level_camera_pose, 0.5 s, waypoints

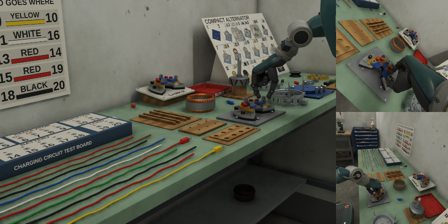R 304 306 1287, 2 100 -1, -88 2 47, 8, tips 15 31 123, 16 63 126, 7 45 65, -10 43 57, -22 41 52. Base. Camera 368, -1 27 96, 100 4 0
R576577572502600499412502547008t500500500i500500500m500500500r500500500l500500500 B500500500

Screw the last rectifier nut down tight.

R576576572501600500401501487009t500500501m499500507r500497508l501498507
